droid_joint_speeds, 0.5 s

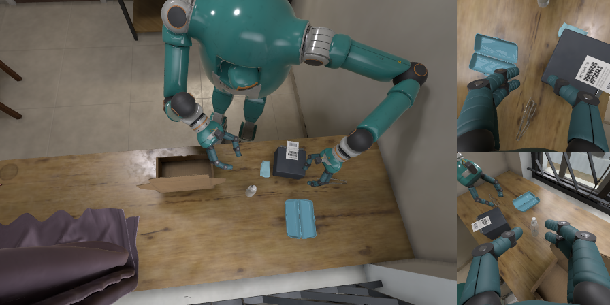R joints 57 6 -12 122 45 -98 83, 459 72 625, 32 76 -57, 92 -39 0, 36, tips 0 -27 146, 12 26 147, -12 26 147. L joints -9 87 19 125 88 -59 57, 391 371 493, 35 -29 -89, -86 -49 -18, 45, tips 0 32 145, 12 -31 146, -12 -30 146. Torso joints 440. Base. Camera 696 91 1354, -33 -5 -94, -28 96 5

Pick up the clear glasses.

[0.00, 0.00, 0.00, 0.00, 0.00, 0.00, 0.00, 0.72, 0.000, 0.000, 0.000, 0.000, 0.000, 0.000, 0.000, 0.000, 0.000, -0.16, 0.16, 0.12, -0.24, 0.06, -0.39, -0.57, 0.64, 0.000, 0.000, 0.000, 0.000, 0.000, 0.000, 0.000, 0.000, 0.000, 0.000, 0.000, 0.000, 0.000]
